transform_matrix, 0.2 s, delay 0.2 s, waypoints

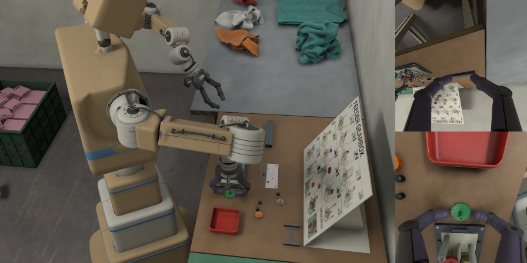R 300 -254 0, 0 0 -100, -88 48 0, 40, tips 0 -29 130, 0 28 131. L 409 112 108, 46 -46 -76, 71 71 0, 35, tips 0 26 146, 0 -25 147. Base. Camera -66 -1200 1196, 21 72 -66, 94 -33 -7
right matrix: -0.479 -0.878 0.001 0.300 -0.878 0.479 0.002 -0.254 -0.002 0.000 -1.000 0.000; gripper: 0.040; thumb: 0.000 -0.029 0.130; index: 0.000 0.028 0.131
left matrix: -0.538 0.707 0.459 0.409 0.541 0.707 -0.456 0.112 -0.647 0.003 -0.763 0.108; gripper: 0.035; thumb: 0.000 0.026 0.146; index: 0.000 -0.025 0.147
base: 0.000 0.000 0.000

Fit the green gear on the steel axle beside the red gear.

right matrix: -0.484 -0.875 0.003 0.301 -0.875 0.484 0.003 -0.253 -0.004 -0.001 -1.000 -0.001; gripper: 0.029; thumb: 0.000 -0.023 0.130; index: 0.000 0.023 0.131
left matrix: -0.535 0.712 0.455 0.409 0.543 0.702 -0.460 0.113 -0.647 0.001 -0.762 0.108; gripper: 0.034
base: 0.001 0.000 0.001
